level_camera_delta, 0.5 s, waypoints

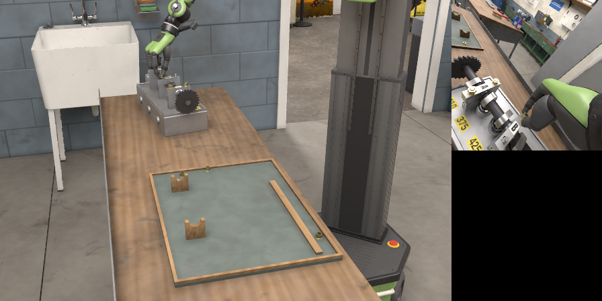R -230 543 1764, 0 100 -1, -73 -1 -68, 0, tips 11 36 125, 18 58 126, 7 44 69, -11 42 61. Base. Camera 1562, -1 43 90, 100 1 0

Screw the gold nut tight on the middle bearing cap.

R500500500500500500506t505495500i496505500m500500501r500500501 B500500500
